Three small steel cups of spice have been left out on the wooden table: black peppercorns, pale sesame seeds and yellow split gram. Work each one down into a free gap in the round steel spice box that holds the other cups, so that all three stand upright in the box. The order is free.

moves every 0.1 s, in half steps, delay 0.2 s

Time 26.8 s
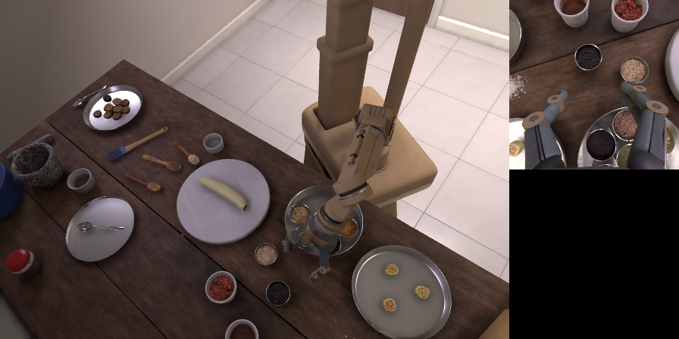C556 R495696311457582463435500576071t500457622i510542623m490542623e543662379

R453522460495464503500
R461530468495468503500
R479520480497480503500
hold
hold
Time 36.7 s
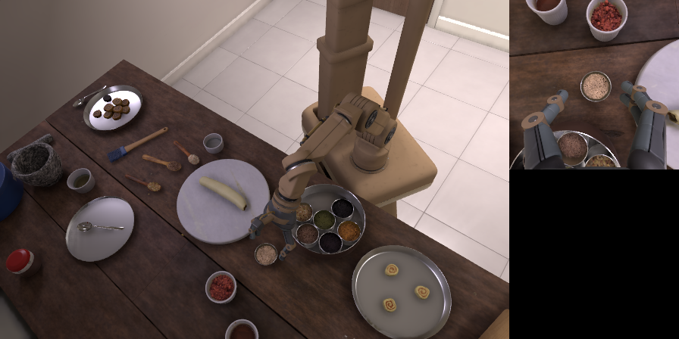C556 R479701326464585461427500568071t500457622i510542623m490542623e536660387

R501500498
hold
hold
hold
hold
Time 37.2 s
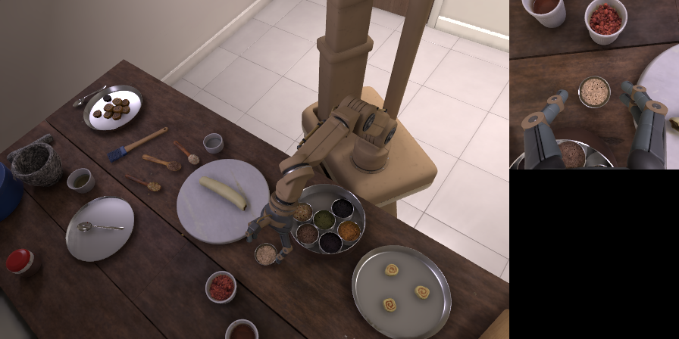C556 R479701326463584461427500568071t500457622i510542623m490542623e536660387

hold
hold
hold
R497516495498500500500
R494530491
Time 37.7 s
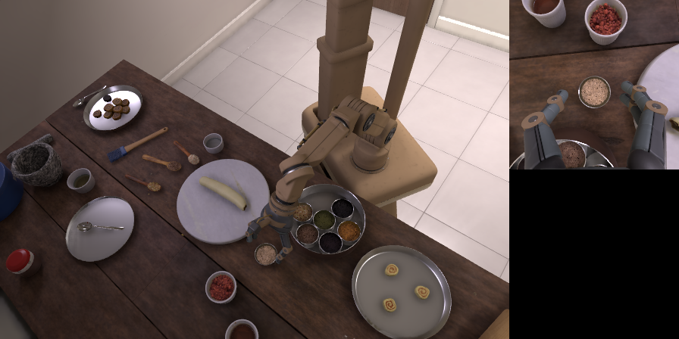C556 R479701326463584461427500568071t500457622i510542623m490542623e536660387

R494534493
R497532497t500505500i500497500m500497500
R500528498t500510500i500492500m500492500
R501522498t500513500i500488500m500488500
R501512498t500509500i500488500m500488500
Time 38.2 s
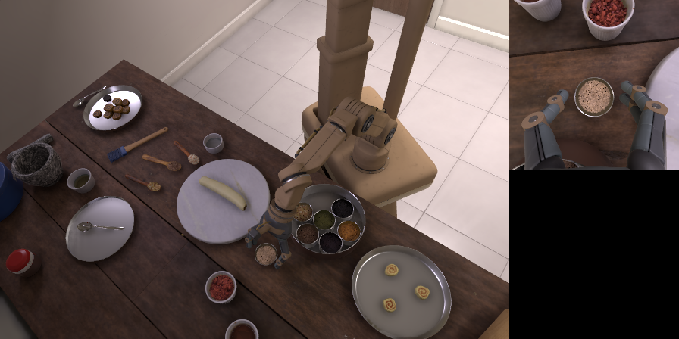C556 R478709325463584460427500568065t500461622i510540623m490540623e535661386

Rt500506500i500495500m500495500
R500502500t500498500i500495500m500501500
Rt500503500i500499500m500498500
Rt500507499i500496499m500494499
Rt500511498i500495499m500492499
